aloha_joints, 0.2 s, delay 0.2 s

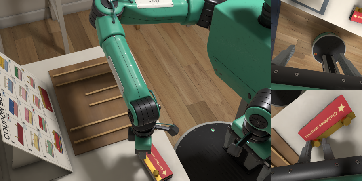R joints 104 15 -106 97 -78 76 -66, 540 18 45, -1 -1 -100, 56 83 -1, 27. L joints 111 63 -79 127 -64 107 -111, 401 280 233, 0 0 -100, 0 -100 0, 110. Torso joints 554. Base. Camera 905 539 1059, -36 -56 -75, -84 54 0
[1.929, 1.107, -1.376, 2.222, -1.117, 1.869, -1.941, 1.00, 1.811, 0.254, -1.858, 1.700, -1.361, 1.330, -1.160, 0.24, 0.554, 0.000, 0.000, 0.000]

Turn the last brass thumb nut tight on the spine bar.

[1.927, 1.108, -1.377, 2.224, -1.119, 1.867, -1.941, 1.00, 1.774, 0.263, -1.816, 1.699, -1.397, 1.364, -2.074, 0.24, 0.555, 0.000, 0.000, 0.000]
